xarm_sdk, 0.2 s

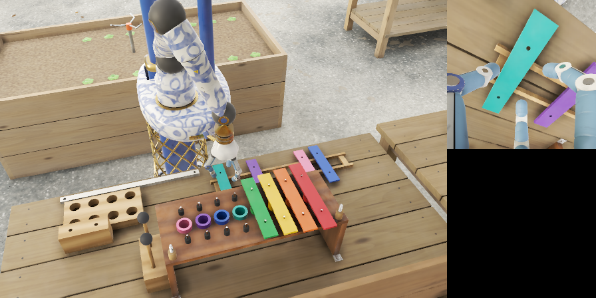R 359 104 60, 0 0 -100, 0 100 0, 64, tips 0 -40 147, 34 20 147, -35 20 147. Base. Camera 1298 -126 1040, -72 17 -67, 26 97 -3
arm.set_servo_cartesian([358.5, 103.7, 59.9, -179.9, -0.3, 179.8])
arm.set_gripper_position(383)
arm.move_thumb(0.0, -40.1, 146.8)
arm.move_index(34.1, 20.0, 146.9)
arm.move_middle(-34.8, 20.4, 146.6)
base.move(0.0, 0.0, 0.0)

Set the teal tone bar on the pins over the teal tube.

arm.set_servo_cartesian([360.1, 104.0, 59.8, -179.9, -0.3, 179.8])
arm.set_gripper_position(382)
arm.move_index(34.1, 19.9, 146.9)
arm.move_middle(-35.0, 20.4, 146.5)
base.move(0.2, 0.1, 0.0)
